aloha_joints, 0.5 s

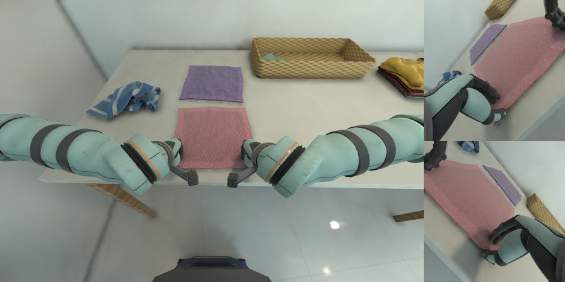R joints 95 59 -75 140 85 -114 138, 458 -96 13, 1 0 -100, 100 4 1, 20, tips 13 24 104, 17 56 105, 3 57 104. L joints 95 58 -73 140 87 -115 138, 459 94 15, 0 0 -100, -100 3 0, 19, tips 13 -25 104, 18 -56 105, 3 -57 105. Torso joints 97. Base. Head 0 34. Camera 257 0 398, 58 0 -81, 0 -100 0
[1.654, 1.014, -1.282, 2.436, 1.513, -2.013, 2.417, 0.24, 0.013, -0.025, 0.104, 0.018, -0.056, 0.105, 0.003, -0.057, 0.105, 1.658, 1.030, -1.302, 2.451, 1.477, -1.984, 2.408, 0.25, 0.013, 0.024, 0.104, 0.017, 0.056, 0.105, 0.003, 0.057, 0.104, 0.097, 0.000, 0.000, 0.000, -0.001, 0.600]

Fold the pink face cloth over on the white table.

[1.649, 1.012, -1.280, 2.425, 1.505, -2.005, 2.404, 0.00, 0.014, -0.040, 0.099, 0.018, -0.046, 0.102, 0.003, -0.050, 0.103, 1.649, 1.030, -1.301, 2.440, 1.467, -1.972, 2.391, 0.00, 0.014, 0.038, 0.099, 0.017, 0.046, 0.102, 0.004, 0.052, 0.103, 0.096, 0.000, 0.000, 0.000, -0.001, 0.601]
